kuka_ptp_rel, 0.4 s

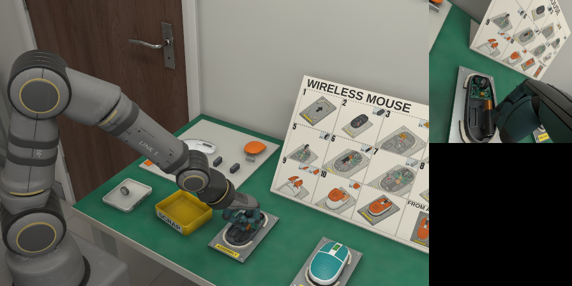R joints 30 8 -10 132 13 3 -12, 378 -249 44, 1 0 -100, 76 -65 1, 0, tips 18 37 68, 15 40 105, 5 36 63. Torso joints 471. Base. Camera -257 -627 756, 68 48 -55, 56 -83 -2

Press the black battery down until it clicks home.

PTP_REL {A1 2.61, A2 1.29, A3 2.75, A4 -0.02, A5 1.03, A6 -1.33, A7 -1.10}
